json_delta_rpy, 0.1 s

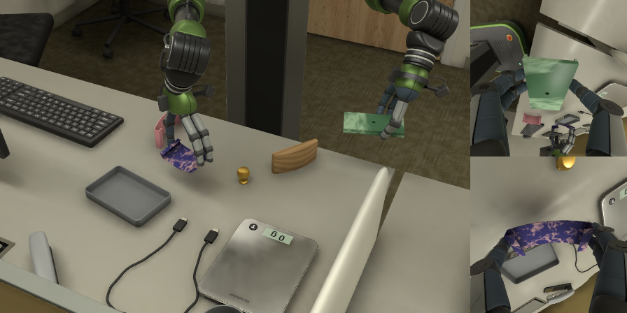R 551 -192 107, 24 12 -96, 75 61 26, 119, tips 0 -68 146, 12 68 147, -12 68 147. L 518 239 154, -6 -27 -96, 98 -18 -1, 59, tips 0 38 145, 12 -39 146, -12 -39 146. Base. Camera 1580 -72 907, -78 -1 -62, -1 100 0

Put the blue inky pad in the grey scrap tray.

{"right": {"position": {"x": 4.3, "y": -19.0, "z": -4.9}, "rotation": {"roll": -4.2, "pitch": -0.9, "yaw": 5.7}, "grip": 0.82}, "left": {"position": {"x": 0.4, "y": 0.3, "z": -0.3}, "grip": 0.35}}
